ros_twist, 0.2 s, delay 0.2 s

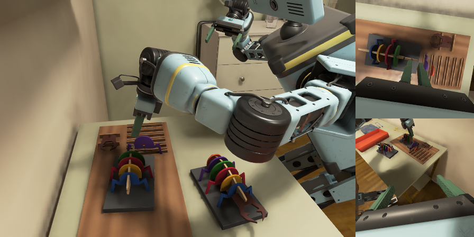R 382 -186 268, 32 73 -60, 94 -31 13, 110. L 593 327 126, 31 9 -95, 23 -97 -1, 15. Base. Camera 369 927 519, 15 -86 -49, -98 -17 1

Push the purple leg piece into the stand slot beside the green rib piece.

right_twist: {linear: {x: 0.000, y: 0.000, z: 0.000}, angular: {x: 0.00, y: 0.00, z: 0.00}}
right_gripper: {position: 0.110}
left_twist: {linear: {x: -0.011, y: -0.066, z: -0.019}, angular: {x: 0.00, y: 0.00, z: 0.00}}
left_gripper: {position: 0.015}
cmd_vel: {linear: {x: 0.000, y: 0.000}, angular: {z: 0.00}}
